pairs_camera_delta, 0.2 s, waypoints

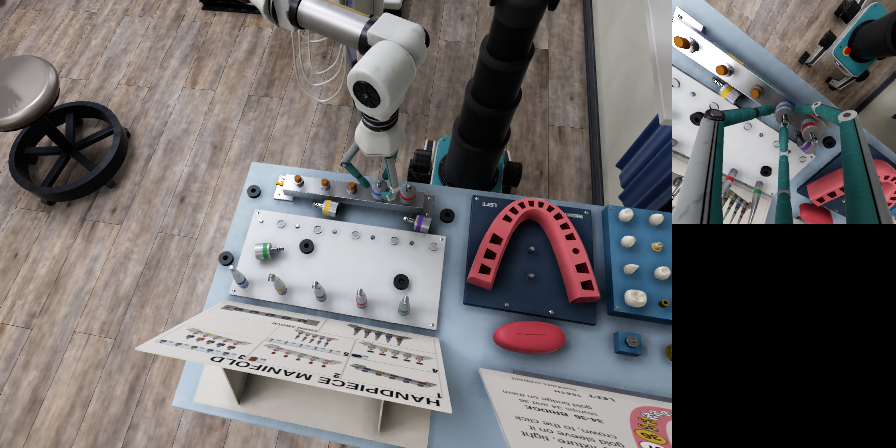R 87 -80 934, 8 45 89, 99 4 -11, 35, tips 0 -24 199, 21 12 200, -21 12 200. Base. Camera 868, -8 -45 -89

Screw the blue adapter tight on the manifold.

position x=-1 y=+1 z=+0 rotation rx=-2.5 ry=-15.6 rz=-30.1 grip=-1 thumb thumb_x=+0 thumb_y=+0 thumb_z=+0 index index_x=-1 index_y=-1 index_z=+0 middle middle_x=+0 middle_y=+0 middle_z=+0 | base forward=+0 left=+0 turn_left=+0.0
